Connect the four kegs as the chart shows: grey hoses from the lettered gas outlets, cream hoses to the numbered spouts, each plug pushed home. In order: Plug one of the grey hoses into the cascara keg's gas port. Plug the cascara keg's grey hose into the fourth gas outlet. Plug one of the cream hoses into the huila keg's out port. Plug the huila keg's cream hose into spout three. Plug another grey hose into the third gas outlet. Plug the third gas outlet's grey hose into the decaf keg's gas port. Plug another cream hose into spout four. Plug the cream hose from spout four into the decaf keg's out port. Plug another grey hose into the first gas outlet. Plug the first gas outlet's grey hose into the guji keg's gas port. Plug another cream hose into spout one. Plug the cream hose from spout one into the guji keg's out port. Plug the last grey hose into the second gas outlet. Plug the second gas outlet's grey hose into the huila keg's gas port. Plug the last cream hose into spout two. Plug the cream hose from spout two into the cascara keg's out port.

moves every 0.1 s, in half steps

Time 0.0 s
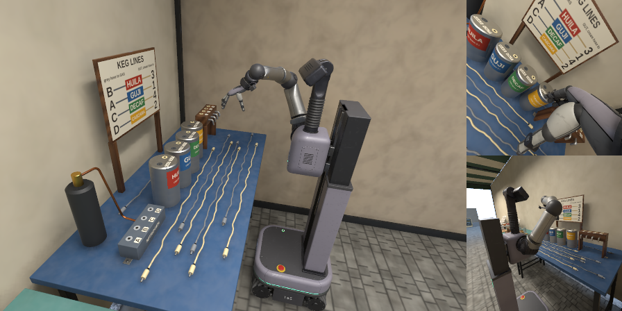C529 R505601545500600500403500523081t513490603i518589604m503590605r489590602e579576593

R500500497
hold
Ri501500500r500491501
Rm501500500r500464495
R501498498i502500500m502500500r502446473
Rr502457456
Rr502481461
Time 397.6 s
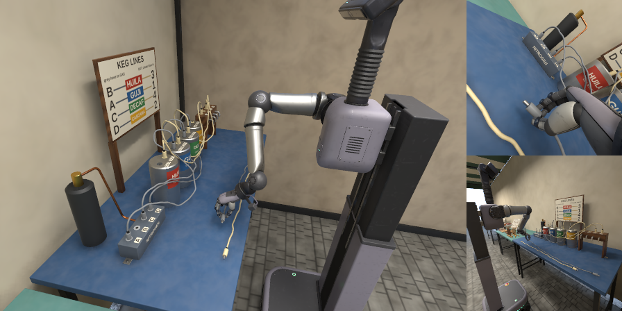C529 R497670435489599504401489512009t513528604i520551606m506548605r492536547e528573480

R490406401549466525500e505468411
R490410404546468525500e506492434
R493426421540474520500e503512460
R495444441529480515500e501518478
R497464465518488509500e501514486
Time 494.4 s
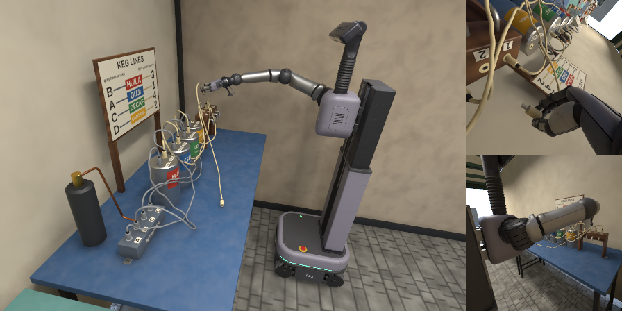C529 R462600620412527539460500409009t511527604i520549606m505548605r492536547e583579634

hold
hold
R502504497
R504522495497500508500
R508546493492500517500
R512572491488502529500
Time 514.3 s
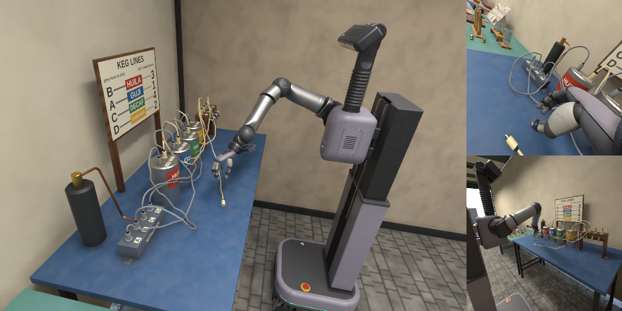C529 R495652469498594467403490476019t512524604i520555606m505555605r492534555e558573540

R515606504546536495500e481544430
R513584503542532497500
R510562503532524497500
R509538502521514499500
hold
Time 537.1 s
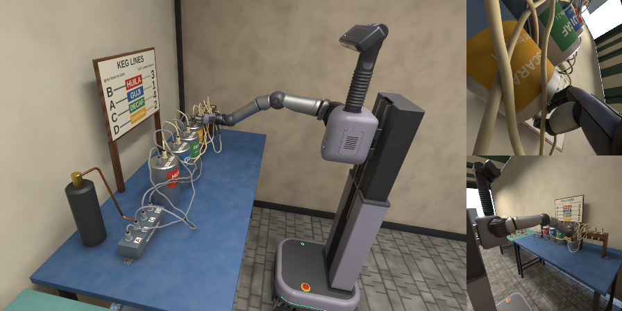C529 R453628579408494539463482409008t508529604i521549607m504549606r492536547e560594561

R501538508
hold
R503536510
hold
hold
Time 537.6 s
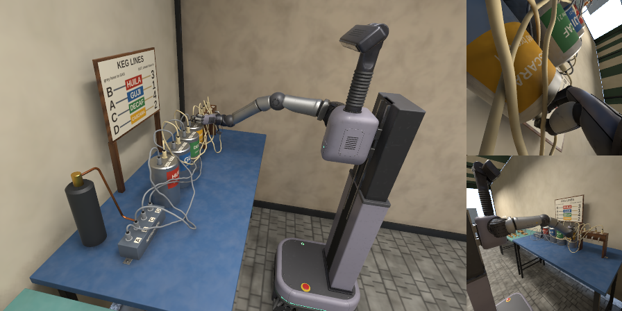C529 R453629579408493539463482409008t507530604i522550607m504550607r492536547e560595561

R501536511
R502536514
R499536512
R497536510
R495536506
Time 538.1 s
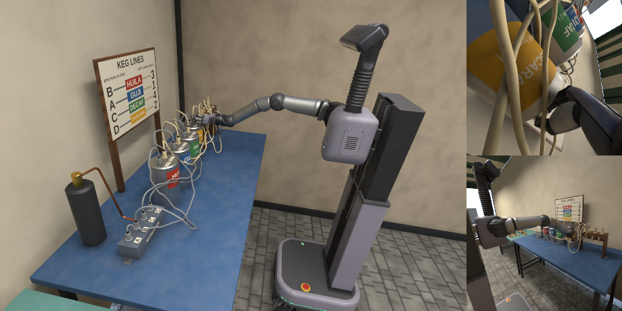C529 R453629579408493539463481409008t507530604i522551607m504550607r492536547e560596561

R495534504
R497534500
R503526500
R507526500
R509526502
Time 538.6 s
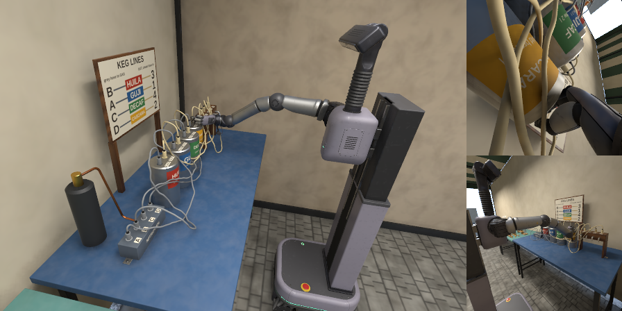C529 R453630579408494539462482409008t507530604i522550607m504551607r492536547e560596560

R511526506
R511528509
R509528512
R506528512
R505528509
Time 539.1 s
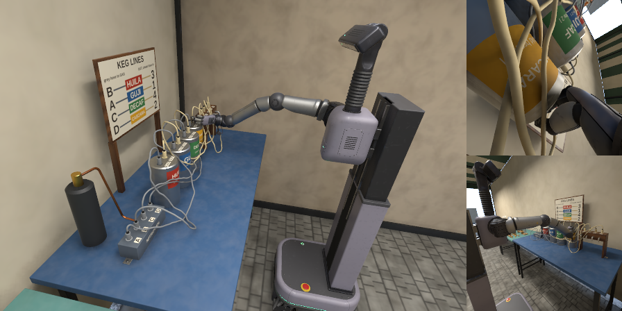C529 R453630579408494539462482409008t507531604i522551607m504551608r492536547e560596561

R504528505
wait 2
R503512500499500494500
R502498494498500496500
R503492492
R503488492497500498500m500486493
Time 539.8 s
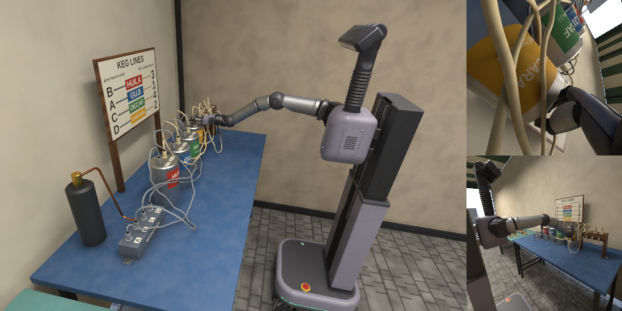C529 R453630579408495539462481409008t508530604i522550607m505550607r492536547e560594561

Rt506513496i497490496m500491495r500499502
R504490495t505501499i498500498m500501497r500498505
Rt504493500i498508499m500507498r500499506
Rt504492500i498508499m500508499r500499505
Rt503492500i499507499r500499504
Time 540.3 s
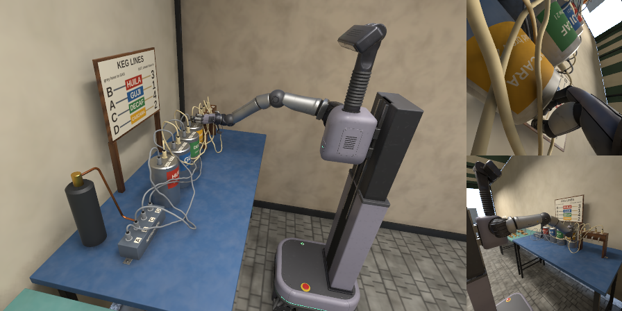C529 R453628578408496539462480410019t512524604i520556605m505555605r492535553e561592561

Rt501496500i500502500
Rt500499500
R504498498
R512498494
R523496490
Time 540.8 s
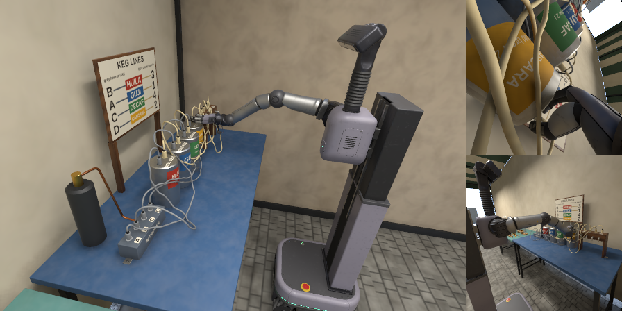C529 R453629578408497539462480410025t513520604i520558605m505558605r492534555e561591561

R538486484
R554474476e525424519
R568452471
R576436467
R570430471
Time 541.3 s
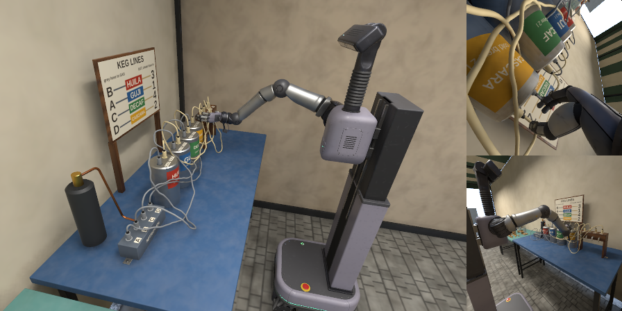C529 R463623574408496540462480410025t513520604i520558605m505558605r492534555e565577564

R559438475
R539458482
hold
hold
hold
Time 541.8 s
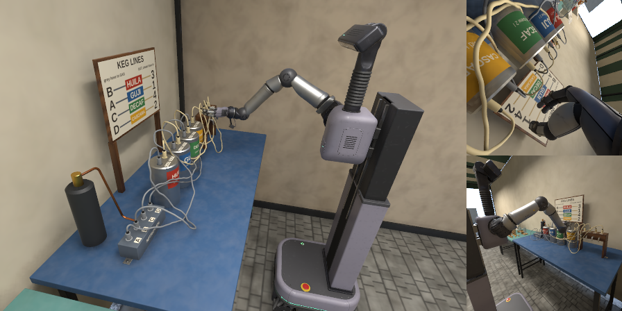C529 R470616571408496539462480410025t513520604i520558605m505558605r492534555e571567564

hold
hold
R511490496t500492500i500509500m500508500
R525482494t500484500i500517500m500516500
R547468491t500484500i500516500m500516500
R568454487
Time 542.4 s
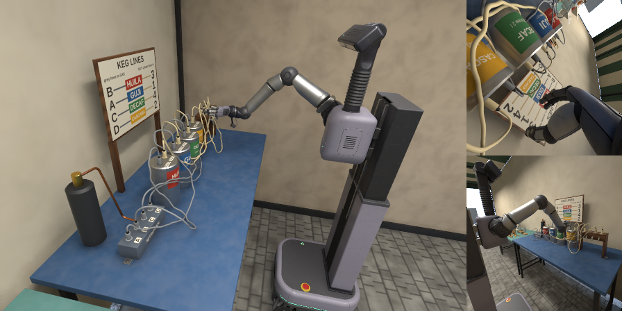C529 R473614570408497539462480410052t513508605i520572606m505572606r492534555e573564565

R586442483
R599436480
R600434478
R596438480
R578450484e573448500
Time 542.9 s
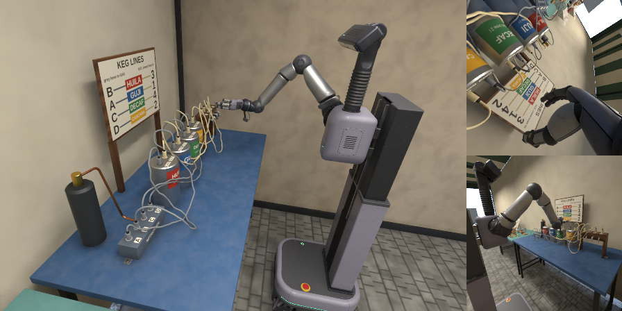C529 R490603567408497539462480410060t513503604i520575606m505576605r492534555e587549565

R557462488e557464501
R533478493
R516488495
hold
hold
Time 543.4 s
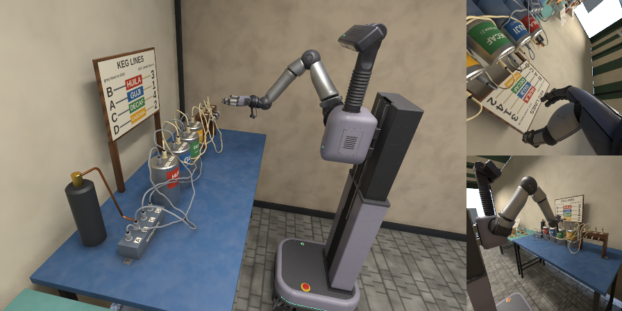C529 R497598565408497539462480410060t513503604i520575606m505576605r492534555e594544565

hold
hold
hold
hold
hold
